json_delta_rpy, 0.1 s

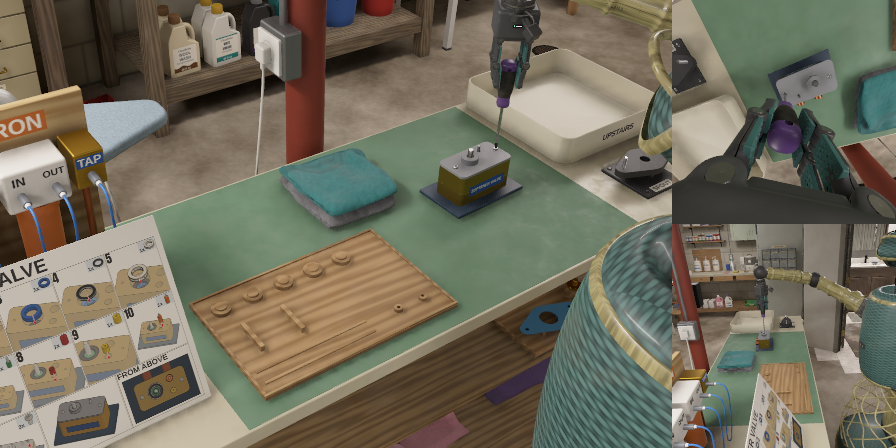R 724 -439 260, 2 -4 -100, 65 76 -1, 31. Base. Camera -243 816 1043, 61 -52 -60, -63 -77 3

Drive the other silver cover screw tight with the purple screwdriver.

{"arm": {"position": {"x": -0.5, "y": -0.3, "z": -1.2}, "rotation": {"roll": -0.1, "pitch": 0.1, "yaw": -4.5}, "grip": 0.20}}
